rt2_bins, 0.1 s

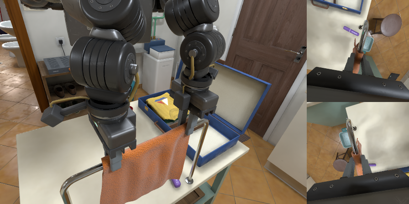R 672 -145 317, -1 0 -100, -99 -16 1, 20. L 638 59 318, 0 0 -100, 99 17 0, 21. Base. Camera 921 -190 624, -75 39 -54, 42 91 7

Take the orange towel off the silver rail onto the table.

0 128 128 128 128 128 128 213 128 128 128 128 128 128 211 128 128 128
